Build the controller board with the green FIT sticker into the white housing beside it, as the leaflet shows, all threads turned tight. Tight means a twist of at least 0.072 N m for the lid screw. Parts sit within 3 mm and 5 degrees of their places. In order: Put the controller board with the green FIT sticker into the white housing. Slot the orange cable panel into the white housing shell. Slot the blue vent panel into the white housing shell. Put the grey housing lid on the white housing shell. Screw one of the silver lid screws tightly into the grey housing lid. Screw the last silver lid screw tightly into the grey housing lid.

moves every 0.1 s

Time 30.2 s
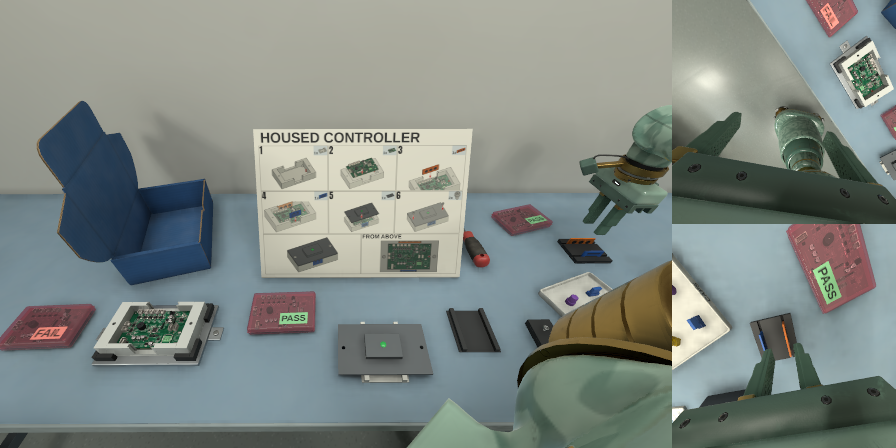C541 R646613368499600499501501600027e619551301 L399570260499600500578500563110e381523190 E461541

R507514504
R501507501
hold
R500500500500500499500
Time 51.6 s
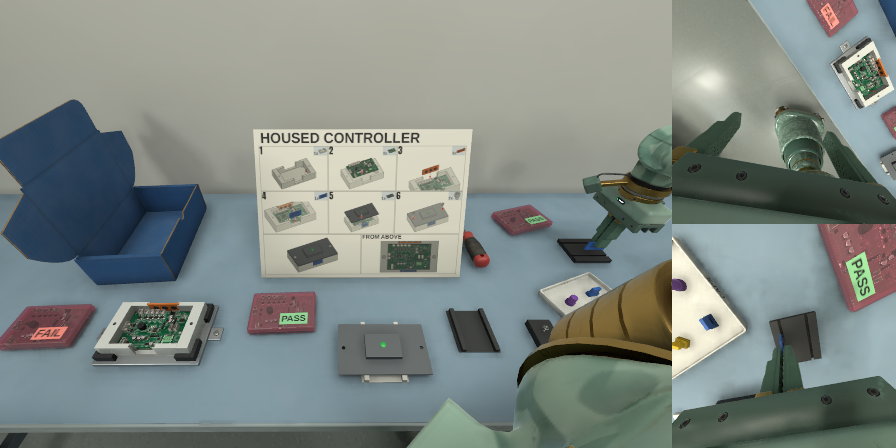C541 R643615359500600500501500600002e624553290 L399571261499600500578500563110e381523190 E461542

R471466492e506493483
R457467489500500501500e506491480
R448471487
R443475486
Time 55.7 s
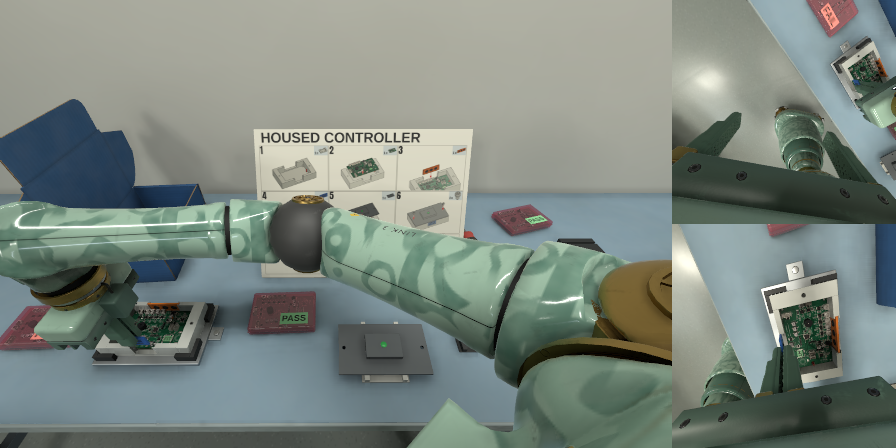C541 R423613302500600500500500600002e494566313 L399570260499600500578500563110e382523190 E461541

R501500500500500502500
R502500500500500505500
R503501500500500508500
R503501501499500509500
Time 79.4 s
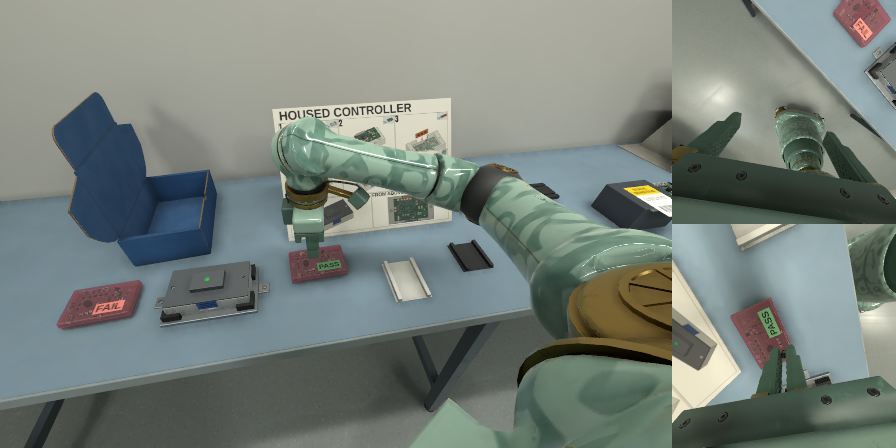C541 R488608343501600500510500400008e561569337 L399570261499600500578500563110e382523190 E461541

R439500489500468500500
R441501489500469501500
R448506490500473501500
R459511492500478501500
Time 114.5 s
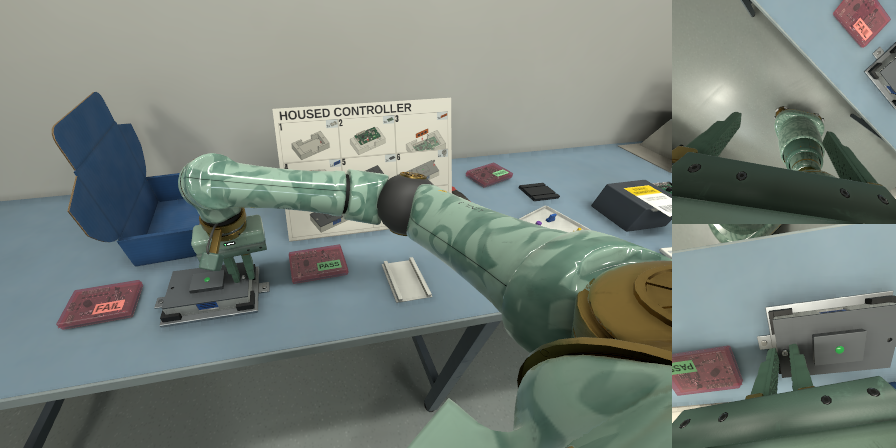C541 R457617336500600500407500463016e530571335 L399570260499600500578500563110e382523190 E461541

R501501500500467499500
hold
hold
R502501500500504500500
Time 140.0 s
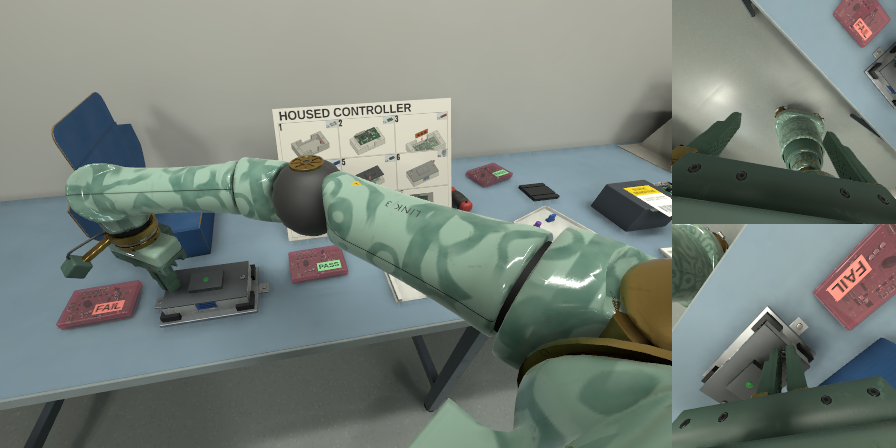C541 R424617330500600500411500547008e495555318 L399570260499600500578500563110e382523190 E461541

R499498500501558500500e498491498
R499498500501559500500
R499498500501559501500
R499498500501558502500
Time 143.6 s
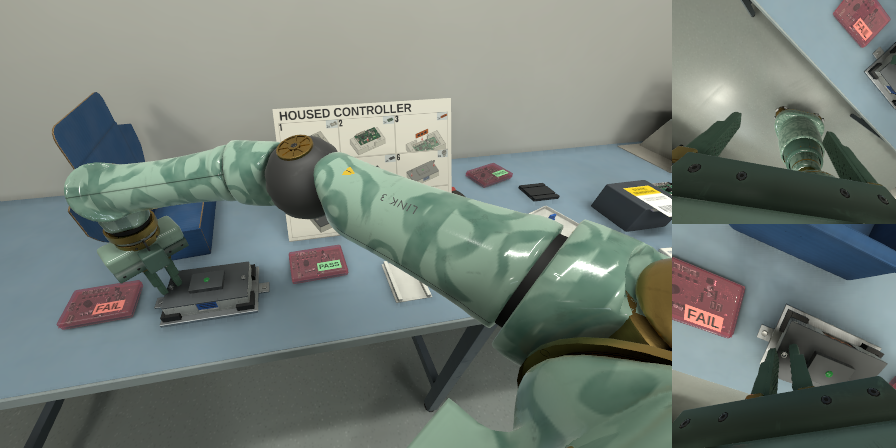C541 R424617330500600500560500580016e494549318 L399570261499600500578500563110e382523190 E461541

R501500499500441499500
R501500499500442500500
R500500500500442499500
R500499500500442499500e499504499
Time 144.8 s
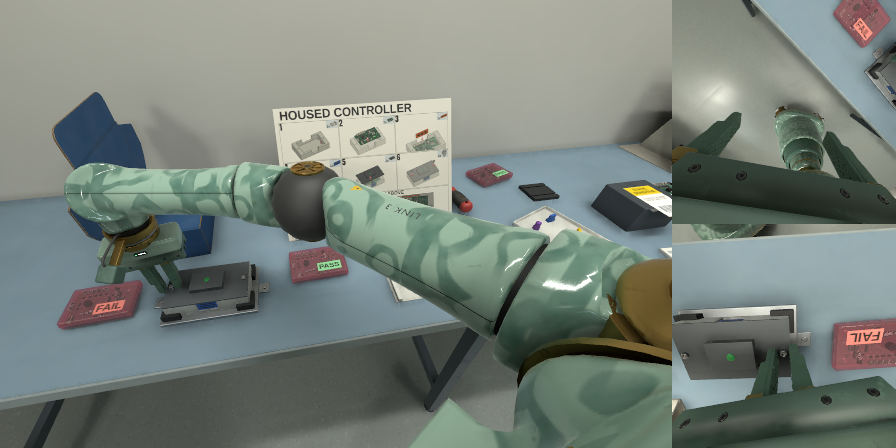C541 R424617330500600500410500455016e495557318 L399570261499600500578500563110e382523190 E461541

R500499500500441499500
R500499499500442500500
R501500499499442500500e501502501
R501500500499447499484
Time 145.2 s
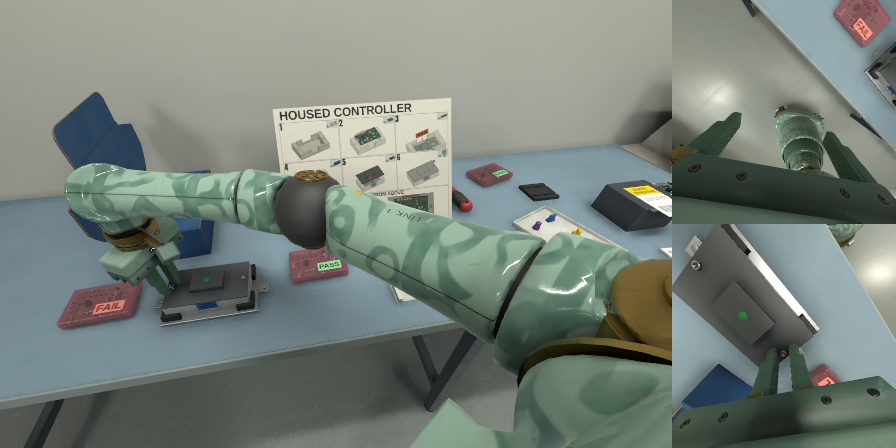C541 R424617330500600500479500402016e495560317 L399570261499600500578500563110e382523190 E461541

R500499500500467500500
R500499500500488500500
hold
hold
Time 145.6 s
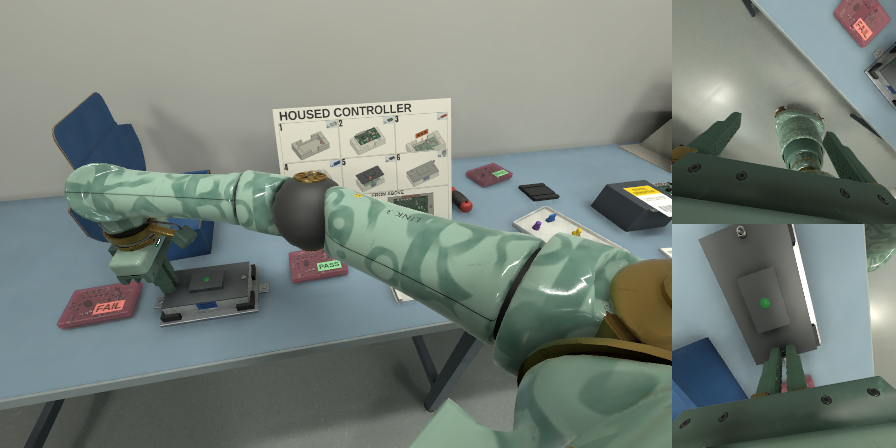C541 R424617330501600500509500400008e495560317 L399571261499600500578500563110e382523190 E461541

hold
R500500499500505500500
R500500499500525501500
R500500499501547501500
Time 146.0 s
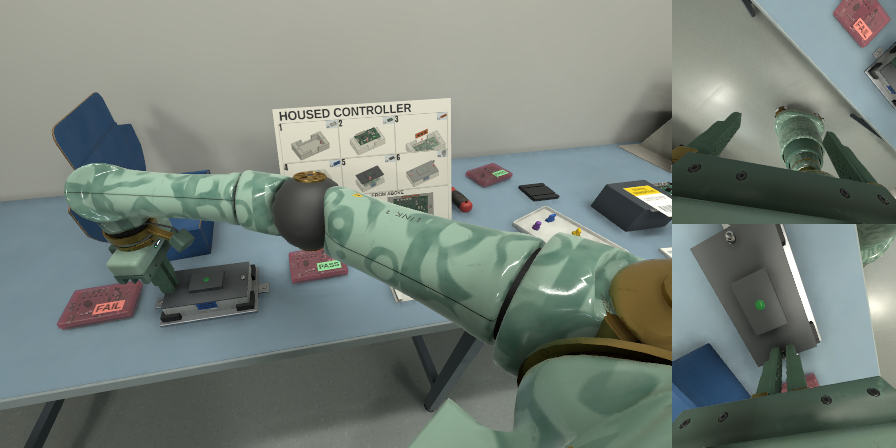C541 R424617330500600500492500400008e495560317 L399570261499600500578500563110e382523190 E461541

R500500500501556500500
R500499500501558501500e500494502
R500499499501558501500
R500499500501558501500
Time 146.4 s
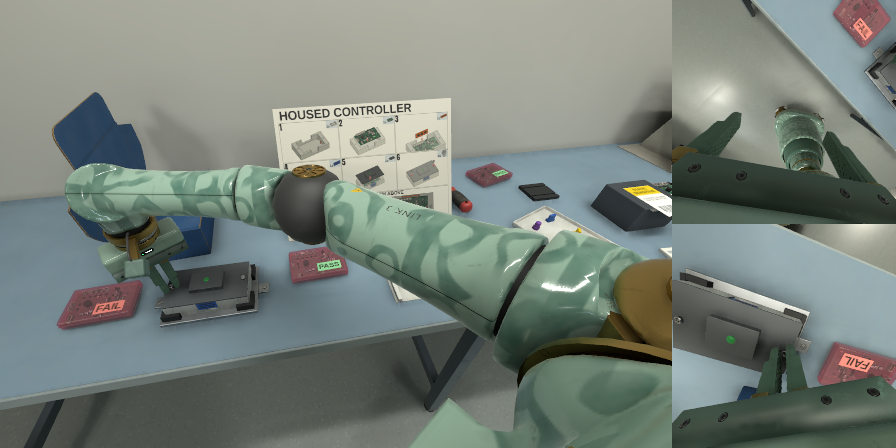C541 R424617330500600500419500442008e495558317 L399570261499600500578500563110e382523190 E461541

R500499499501559501500
R500499500501559501500e500493501
R500499500500558501500
R500499499500558501500
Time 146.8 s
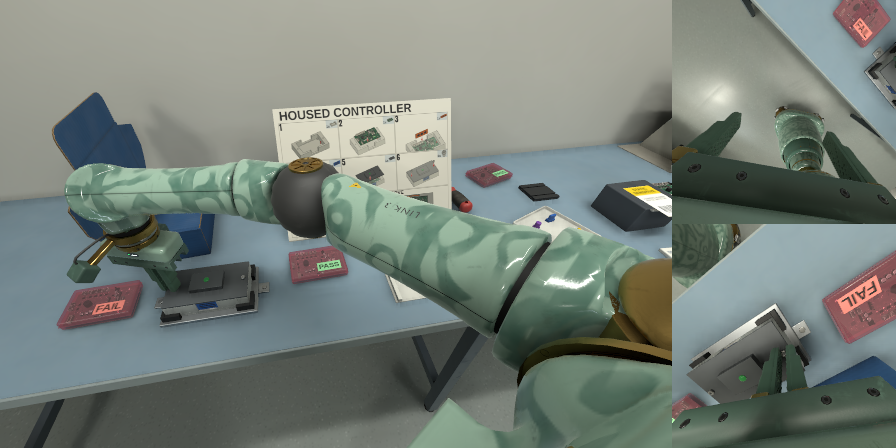C541 R424617330500600500404500527008e495556318 L399570261499600500578500563110e382523190 E461541

R500499499501558501500
R500499499501559501500e499492501
R499499499500558501500
R499499500500558501500
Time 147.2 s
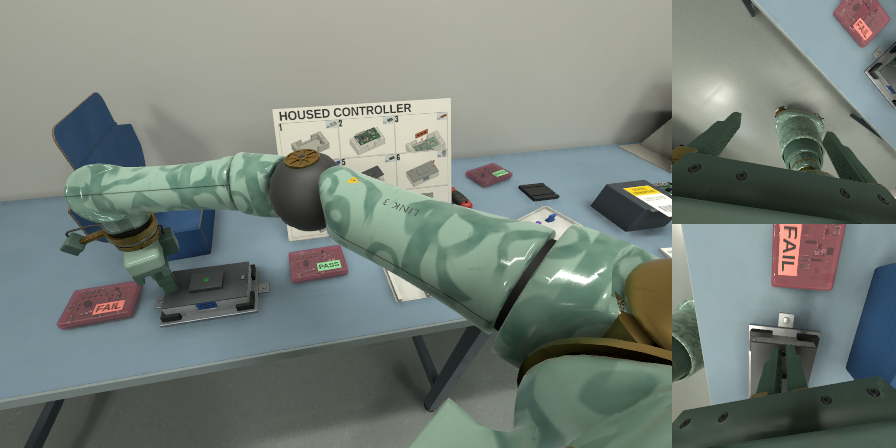C541 R424617330501600500460500592008e495553318 L399570261499600500578500563110e382523190 E461541

R499499500501558501500
R499499500501558501500
R499499500501559501500e499491500
R499499500501559501500
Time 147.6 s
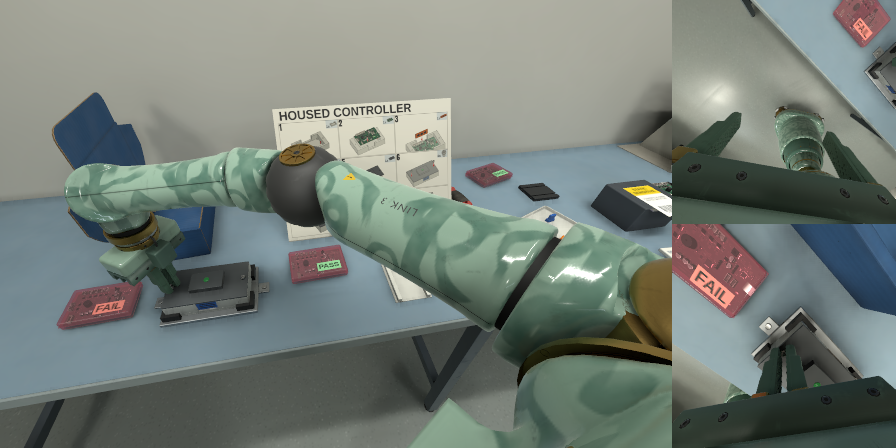C541 R424617330501600500547500588008e494551318 L399570261499600500578500563110e382523190 E461541

R499499500501558501500
R499499500501558501500
R499499500501558501500e498491498
R499499500501559501500
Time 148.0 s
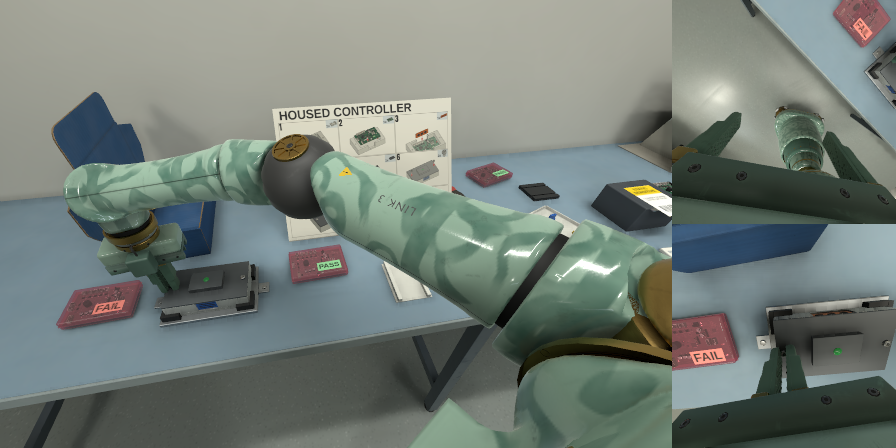C541 R424617330501600500598499520008e493548317 L399570260499600500578500563110e382523190 E461541

R499499500501559501500
R499499500501558501500
R499499500501558501500
R499499500501554501500e499491497
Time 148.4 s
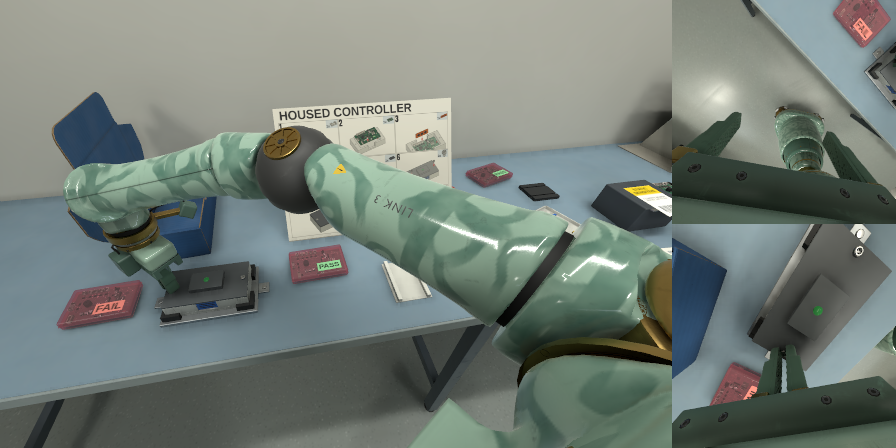C541 R424617330501600499576499436008e493545316 L399570260499600500578500563110e382523190 E461541

R499498500501533501500
R499498500501512501500
hold
hold
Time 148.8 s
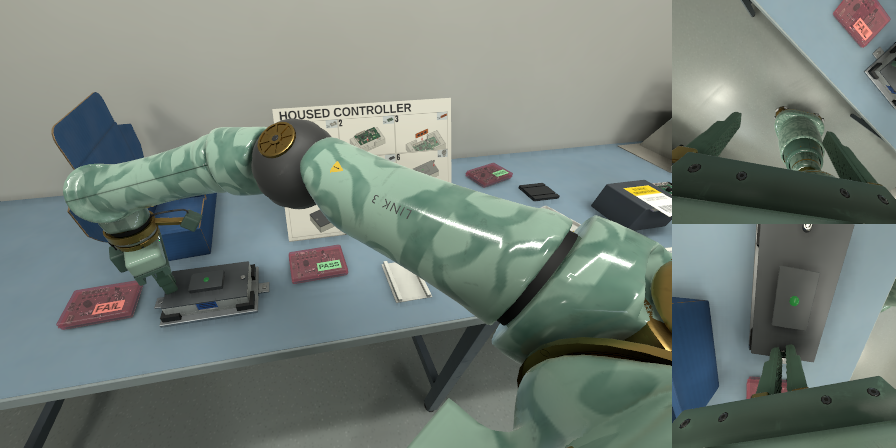C541 R424618330501600500553500415008e492543316 L399570260499600500578500563110e382523190 E461541

R500498500500499500510
R500498500500499500508
R500499500501495500500
R500499500500475500500
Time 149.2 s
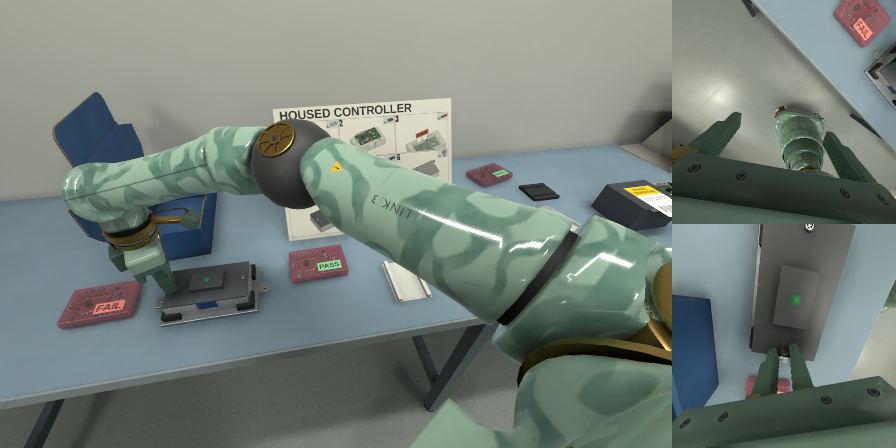C541 R424617330501600500556500417016e492543316 L399570261499600500578500563110e382523190 E461541

R500500500499453500500
R501500500500444500500
R501500500500442500500e502504503
R501500500500441499500
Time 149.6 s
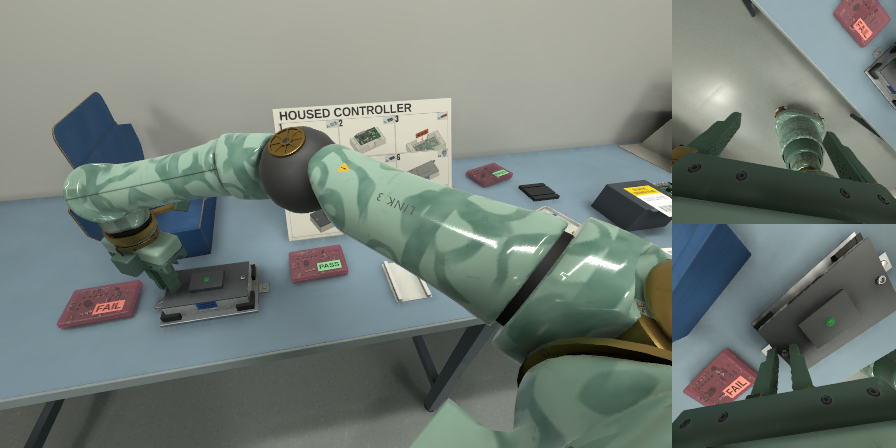C541 R424617330500600500598500482016e494546317 L399570261499600500578500563110e382523190 E461541

R500499499500441499500
R501500500499442499500
R501500500499442499500
R501500500500442499500
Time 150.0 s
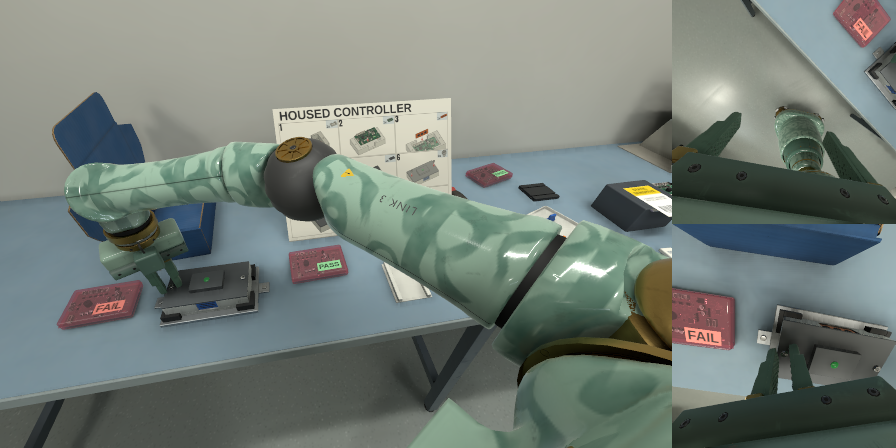C541 R424617330500600500576500565016e494550318 L399571261499600500578500563110e382523190 E461541

R500499499500441500500e501504501
R500499499499441500500
R501500499500442499500
R501500500500442499500
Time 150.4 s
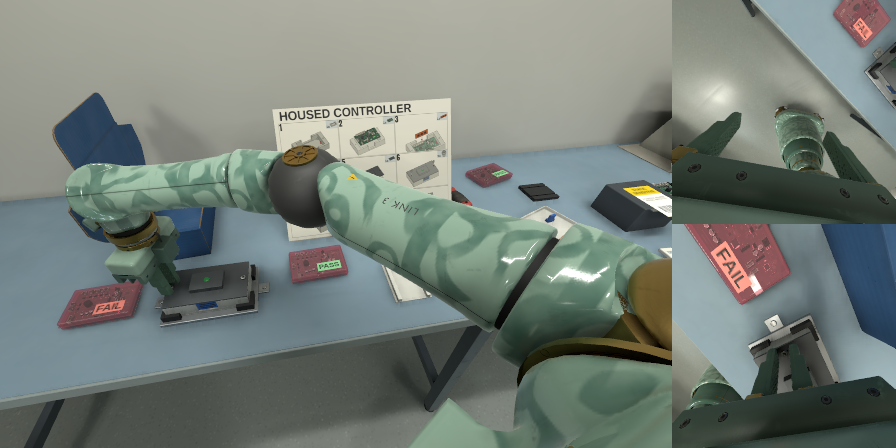C541 R424617330500600500497500600016e495553318 L399571261499600500578500563110e382523190 E461541

R500500500500441499500
R500500500500442499500e500503499
R500499499499442499500
R500499499499442500500
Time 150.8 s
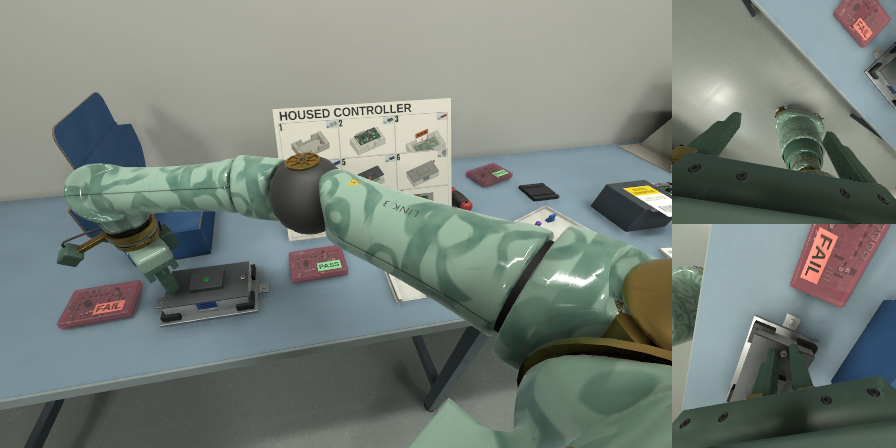C541 R424617330501600500420501560016e495555317 L399571261499600500578500563110e382523190 E461541

R501500500499442500500
R501500500500441499500
R500500499500441499500e500503499
R500499499500442500500
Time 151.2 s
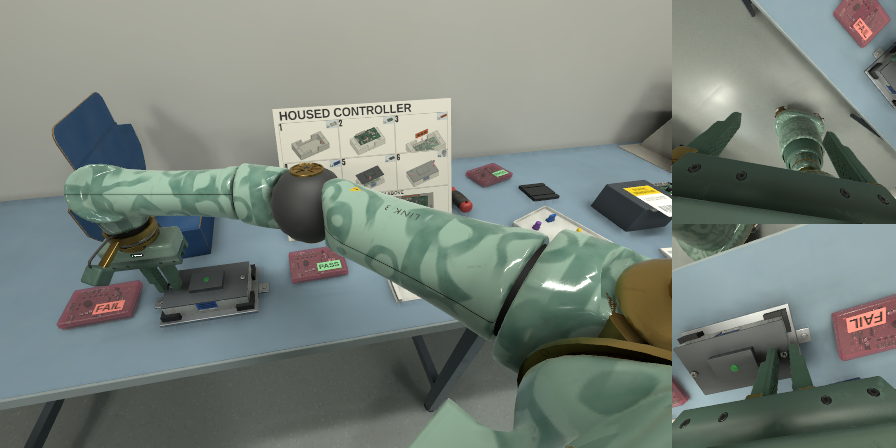C541 R424617330501600500403501475016e495557317 L399570261499600500578500563110e382523190 E461541

R501499500499442500500
R501500500499442499500
R500500500499441499500
R500500499499442500500e500502499
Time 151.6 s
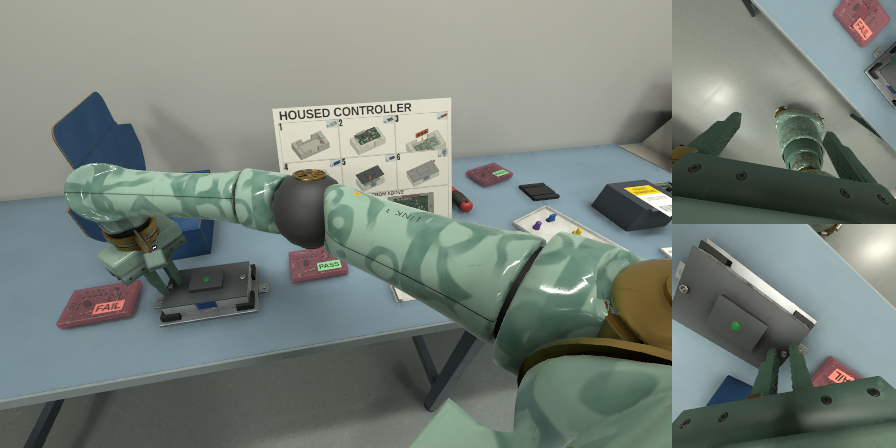C541 R424617330501600500458500409016e495559317 L399570260499600500578500563110e382523190 E461541

R501500499500446500484
R501500500500466500500
hold
hold
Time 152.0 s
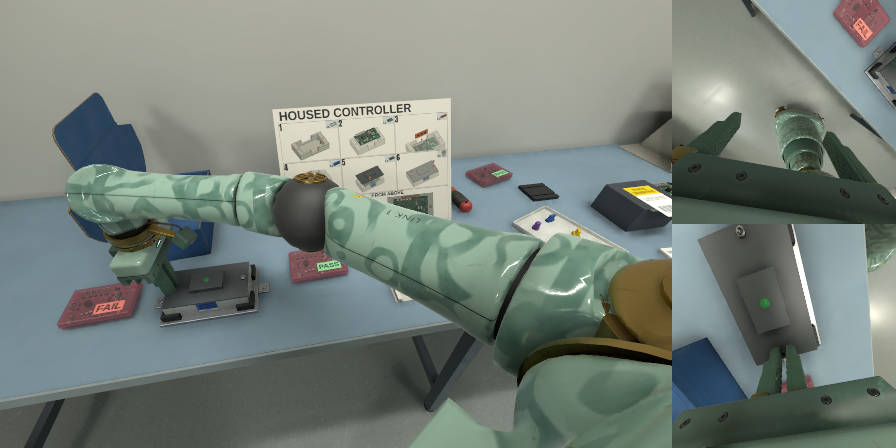C541 R424617330500600500509500400008e495560317 L399571261499600500578500563110e382523190 E461541

R500500500500504500500
R500500500500525500500
R500500500501547501500
R500500500501557501500
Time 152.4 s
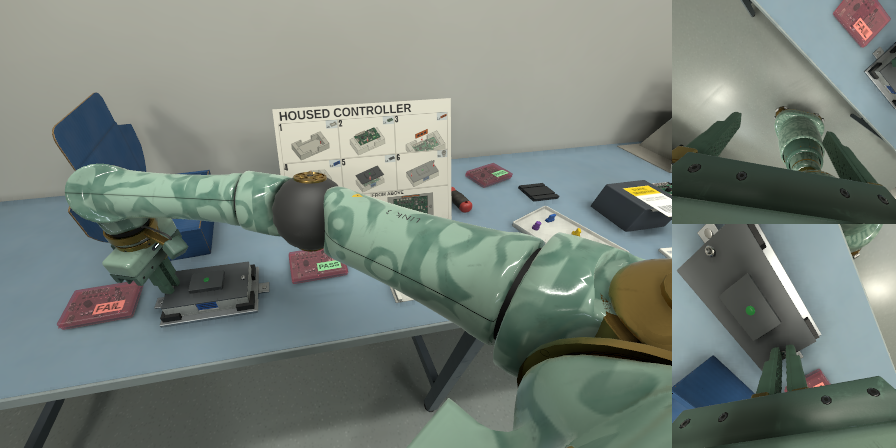C541 R424617330500600500472500404008e495560317 L399571261499600500578500563110e382523190 E461541

R500500500501558501500e500494502
R500500500501558501500
R500500500501558501500
R500500500501558501500
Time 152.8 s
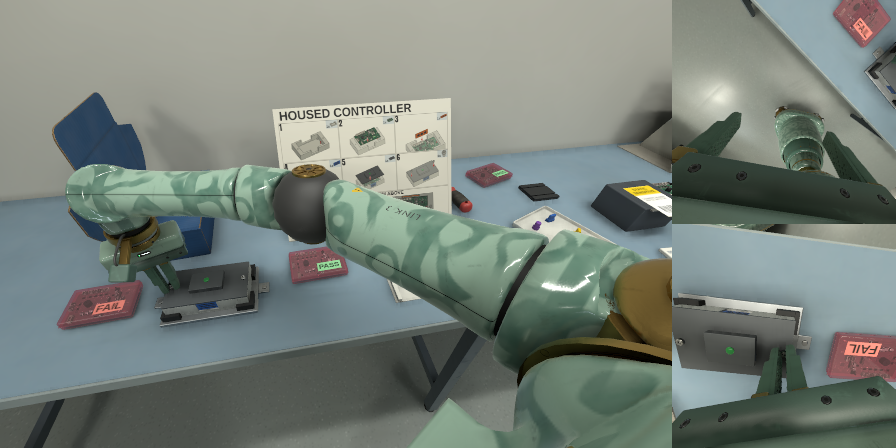C541 R424617330500600500408500461008e495558318 L399570261499600500578500563110e382523190 E461541

R500500500501559501500
R500500500500558501500e499492501
R500500500500558501500
R500500500501558501500
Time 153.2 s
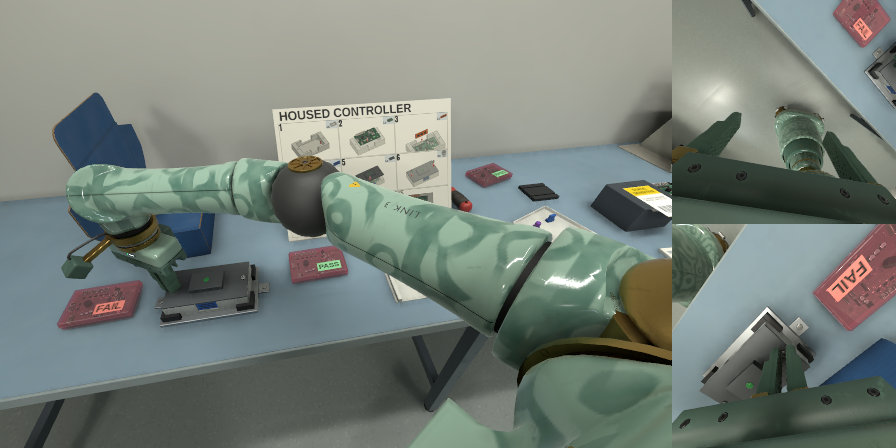C541 R424618330500600500412500547008e495555318 L399571261499600500578500563110e382523190 E461541

R500500500501558501500
R500499500501559501500
R499499500501559501500e498493500
R499499500500558501500
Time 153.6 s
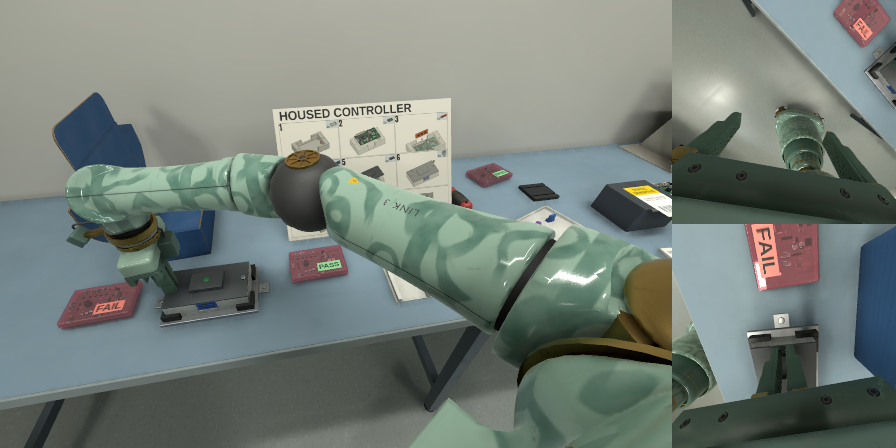C541 R424617330501600500481500598008e495553318 L399570261499600500578500563110e382523190 E461541

R499499500501558501500
R499499500501558501500
R499499500501558501500e498491498
R499499500501558501500
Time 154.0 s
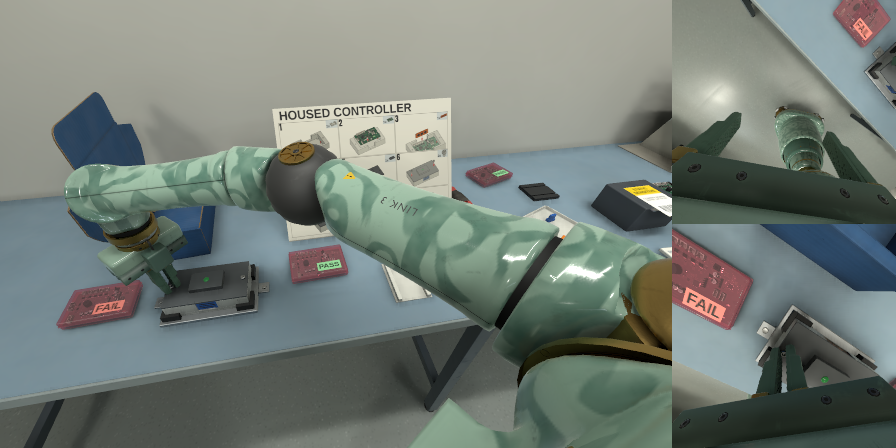C541 R424618330501600500565499576008e494550317 L399570260499600500578500563110e382523190 E461541

R499499500501558501500
R499499500501558501500
R499499500501558501500e499491498
R499499500501559502500
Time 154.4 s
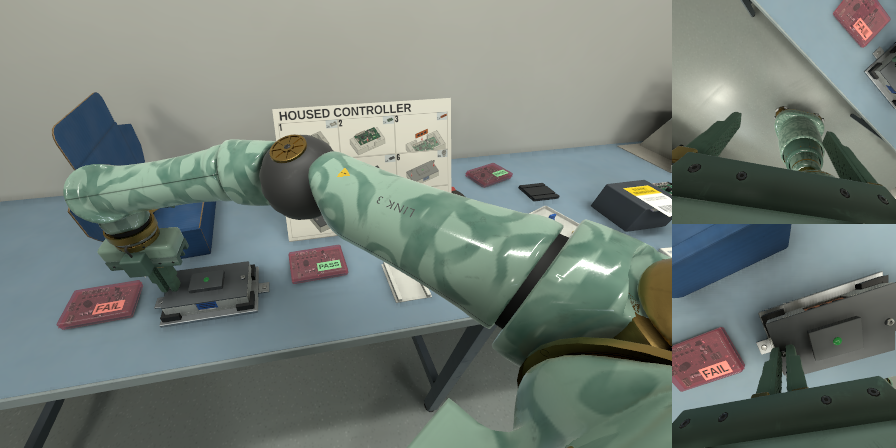C541 R424618330501600500600499498008e493547317 L399570261499600500578500563110e382523190 E461541

R499499500501558502500
R499499500501558501500
R499499500501554501500
R499499500501534501500e498493498
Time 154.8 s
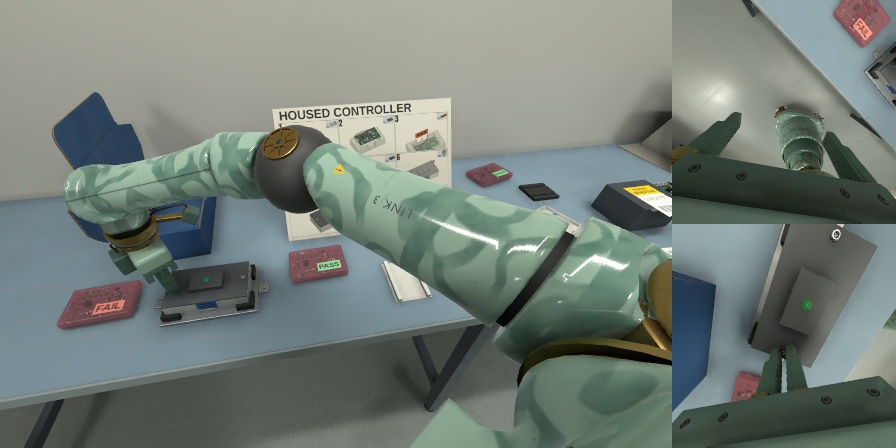C541 R424618330501600500563499422008e493545316 L399570261499600500578500563110e382523190 E461541

hold
hold
hold
R499498500500500501510
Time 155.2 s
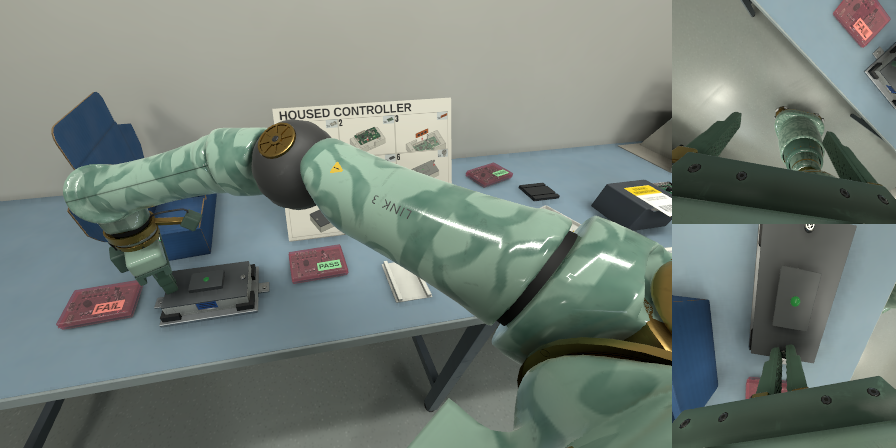C541 R424618330501600500555500416008e492544316 L399570260499600500578500563110e382523190 E461541

R499498500500496501508
R500498500500475500500
R501499499500453499500
R501500500500443499500
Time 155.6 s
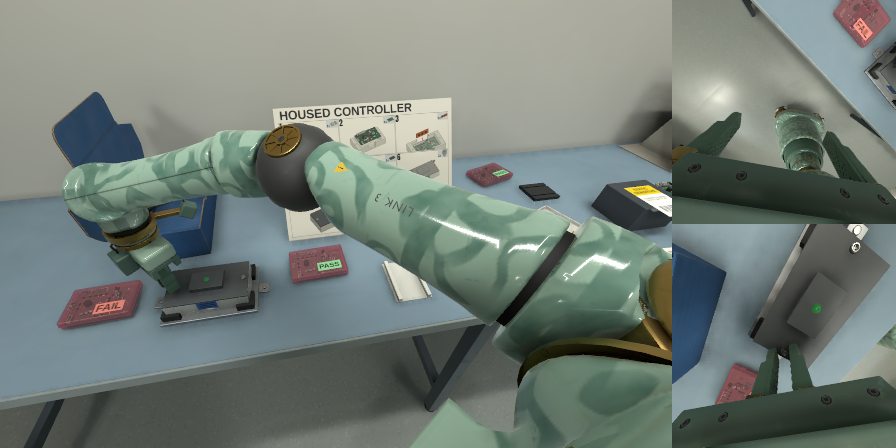C541 R424617330500600500587500451016e493545316 L399570260499600500578500563110e382523190 E461541

R501500500499441500500
R501500500499442499500e502505501
R501500500500442499500
R500500499500442499500
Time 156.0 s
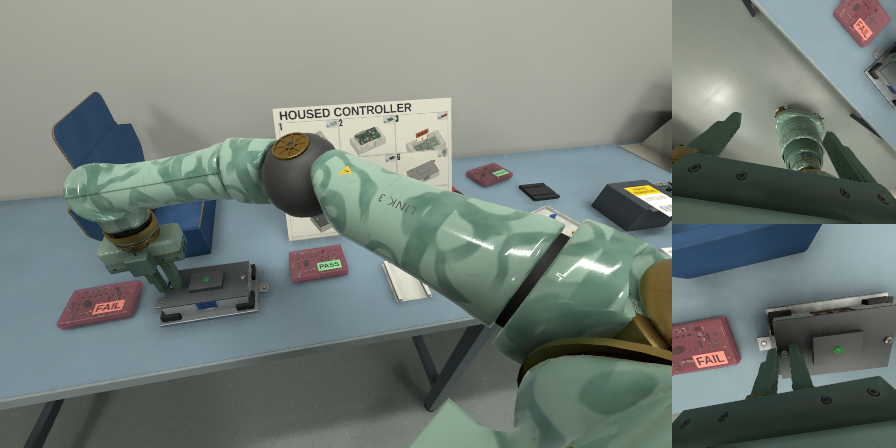C541 R424617330501600500593499537016e494548317 L399570260499600500578500563110e382523190 E461541

R500499499499442500500
R500499500499442500500
R501500500500442499500e500504499
R501500499500442499500
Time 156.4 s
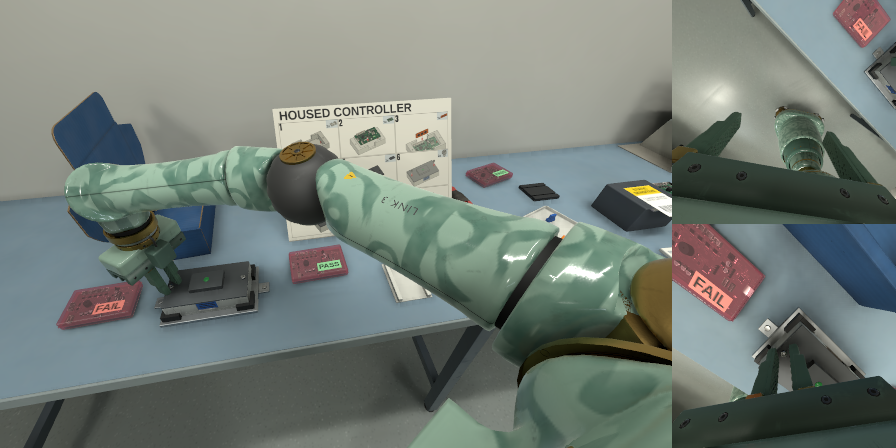C541 R424617330500600500540500591016e495551318 L399570260499600500578500563110e382523190 E461541

R500500499500441499500
R500500500500441500500
R501500500499442500500
R501499500499442499500
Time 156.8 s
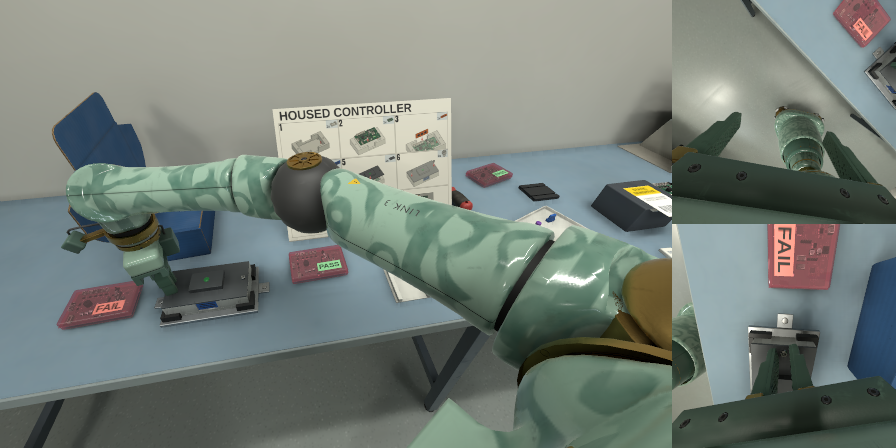C541 R424617330500600500444500583016e495554318 L399570261499600500578500563110e382523190 E461541

R500499499500442499500e499503499
R500500499500442500500
R500500500500442500500
R501500500500442499500
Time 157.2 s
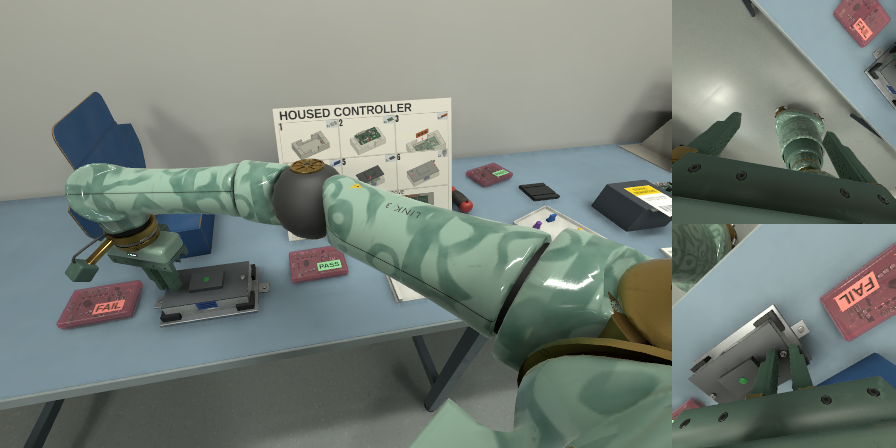C541 R424617330500600500400500509016e495556318 L399570260499600500578500563110e382523190 E461541

R501499499499441499500
R500499499499442499500e500501498
R500500500500442500500
R500500500500441500500
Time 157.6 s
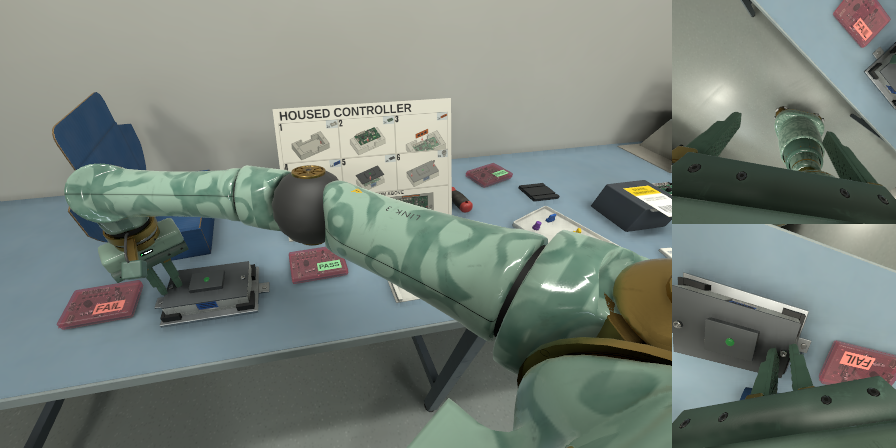C541 R424617330500600500431500428016e495558317 L399570261499600500578500563110e382523190 E461541

R501500499499442499500
R500500499499442499500
R500500500499446500484
R501500500500466500500
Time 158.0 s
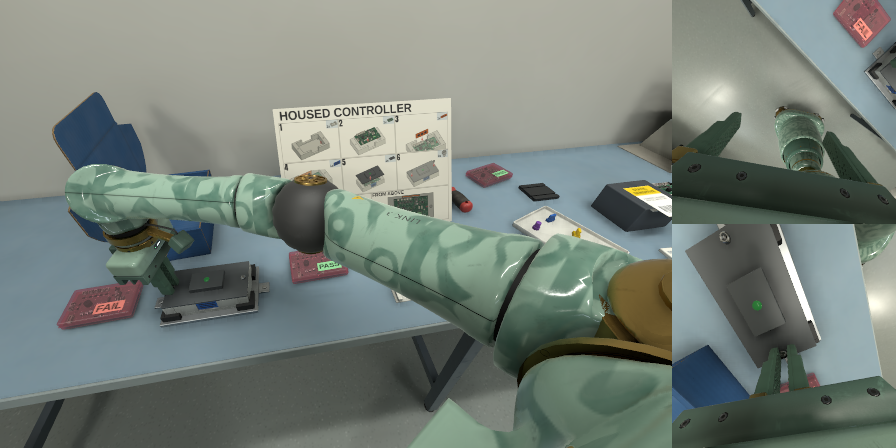C541 R424617330500600500504500400008e495561316 L399570261499600500578500563110e382523190 E461541

hold
hold
R501500500500504500500
R501500500500525500500e500495501
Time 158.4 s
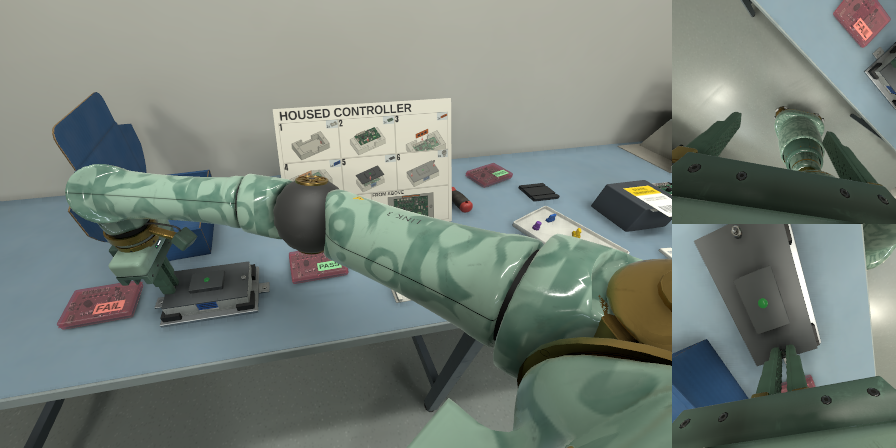C541 R424617330500600500501500400008e495561317 L399570261499600500578500563110e382523190 E461541

R501500500501547501500
R500500500501556501500
R500500500501558500500
R500500500501559500500
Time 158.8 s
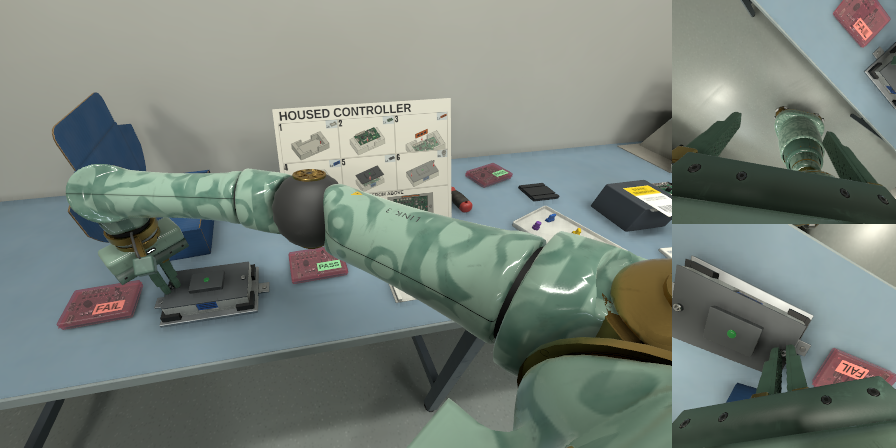C541 R424618330500600500426500433008e495559317 L399570261499600500578500563110e382523190 E461541

R500500499501559501500e500493502
R500500499501558501500
R500500499501558501500
R500500499501558500500
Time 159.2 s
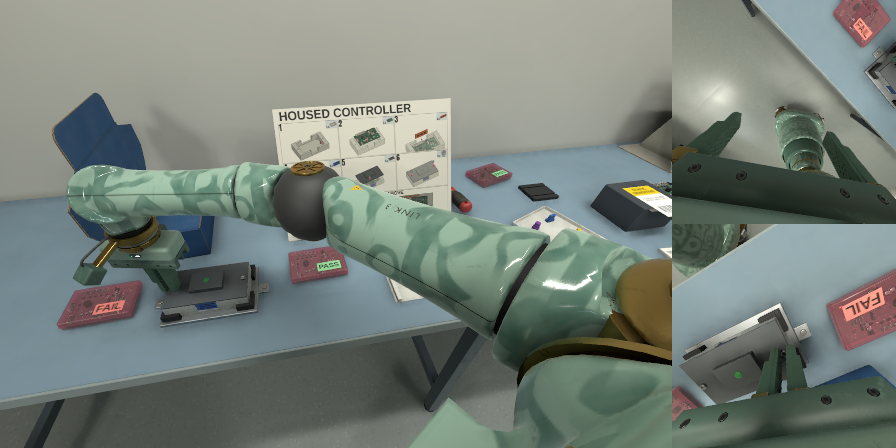C541 R424618330500600500401500516008e495557318 L399571261499600500578500563110e381523190 E461541

R500500499500558500500
R500500499501558501500e499493502
R499500500501558501500
R499499500501559500500
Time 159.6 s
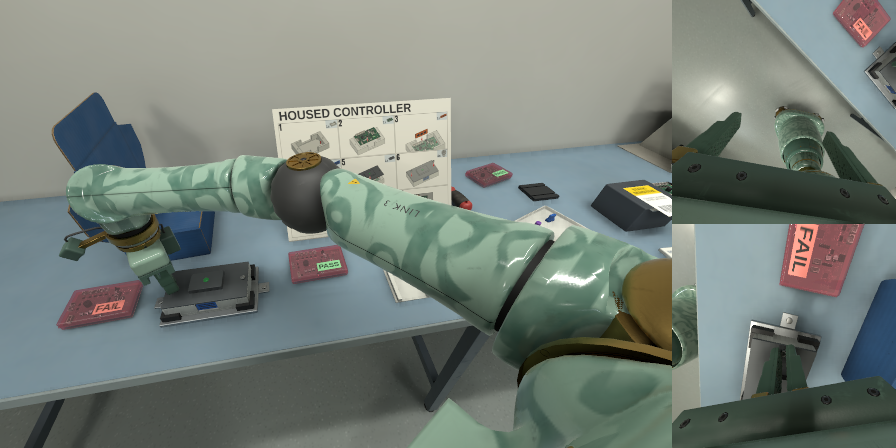C541 R424618330500600500450500586008e495554318 L399570261499600500578500563110e381523190 E461541

R499499500501559501500
R499500500501559501500
R499500500501558501500e498492499
R499499500501558501500
